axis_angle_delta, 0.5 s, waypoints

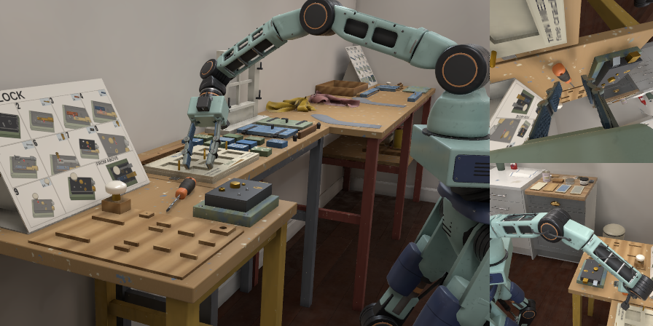R 621 -144 72, 10 70 -71, -96 24 10, 50. Base. Camera 514 1278 429, -1 -97 -25, -100 0 4

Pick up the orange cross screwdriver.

position: 2.3 1.9 -2.3; rotation: 0.39 -0.78 0.49 7.3
base: 0.0 0.0 0.0
